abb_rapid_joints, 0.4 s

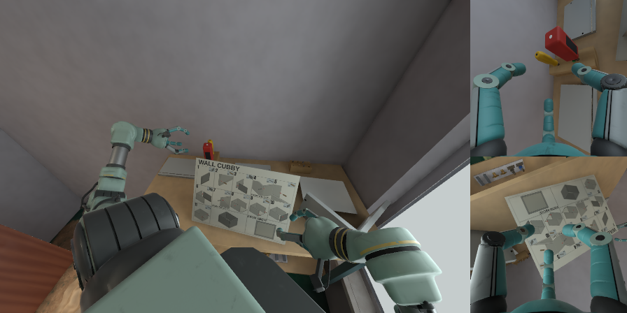R joints 42 9 -51 132 97 -124 46, 341 96 1041, 11 61 -78, 2 79 62, 50, tips 0 -33 147, 28 17 146, -28 17 146. L joints -20 50 65 82 120 -97 46, 334 686 1051, 83 -17 -53, -38 -88 -30, 80, tips 0 48 147, 41 -24 147, -41 -24 147. Torso joints 461. Base. Head 46 41. Camera 82 64 1505, 52 54 -66, 72 -70 0
T_ROB_R: MoveAbsJ [42.4,8.9,-51.0,132.3,96.9,-124.1,45.9], vmax, fine, tool0;
T_ROB_R: g_MoveTo 49.8;
T_ROB_R: Set_thumb [0.0,-33.1,146.5];
T_ROB_R: Set_index [28.3,16.8,146.3];
T_ROB_R: Set_middle [-28.2,16.6,146.2];
T_ROB_L: MoveAbsJ [-20.2,50.1,65.0,82.4,120.3,-97.0,45.6], vmax, fine, tool0;
T_ROB_L: g_MoveTo 79.8;
T_ROB_L: Set_thumb [0.0,48.0,146.7];
T_ROB_L: Set_index [41.5,-23.8,146.7];
T_ROB_L: Set_middle [-41.5,-23.9,146.8];
Set_torso [461.5];
Set_base [0.0,0.0,0.0];
Set_head [45.9,41.1];

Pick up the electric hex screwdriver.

T_ROB_R: MoveAbsJ [42.6,8.9,-51.0,132.3,97.0,-124.1,45.9], vmax, fine, tool0;
T_ROB_R: Set_index [28.2,16.7,146.3];
T_ROB_R: Set_middle [-28.3,16.5,146.1];
T_ROB_L: MoveAbsJ [-8.3,45.3,56.9,58.3,137.5,-102.8,33.3], vmax, fine, tool0;
T_ROB_L: g_MoveTo 79.7;
T_ROB_L: Set_index [41.3,-23.7,146.8];
T_ROB_L: Set_middle [-42.0,-23.8,146.8];
Set_base [-0.1,0.2,0.0];
